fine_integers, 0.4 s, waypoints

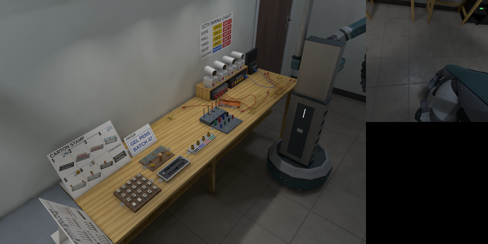R 350 -236 73, 51 34 -79, -46 -66 -59, 15, tips 17 26 106, 17 69 108, 6 44 74. Base. Camera -2005 -600 1243, 55 59 -59, 70 -71 -6
35043,-23558,7308,-24136,8586,-5308,1518,1682,2587,10591,1704,6856,10764,599,4356,7390,0,0,0

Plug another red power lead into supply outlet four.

34992,-23542,7337,-24154,8535,-5304,1568,1679,2580,10592,1686,6833,10761,599,4364,7410,-14,0,552
